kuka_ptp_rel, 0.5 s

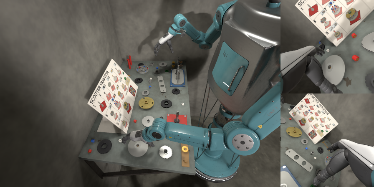R joints -6 36 29 139 44 -98 13, 342 -387 237, 0 0 -100, 100 -5 0, 96, tips 15 -12 123, 21 106 124, 4 106 125. L joints 41 18 -41 64 30 -48 9, 596 170 44, 4 -1 -100, -95 30 -4, 96, tips 15 26 114, 21 -121 115, 4 -121 116. Torso joints 429. Base. Camera 538 545 757, 2 -73 -69, -99 9 -12

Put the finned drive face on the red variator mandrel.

L: PTP_REL {A1 0.10, A2 -1.54, A3 -0.32, A4 -4.87, A5 0.36, A6 3.66, A7 -1.73}
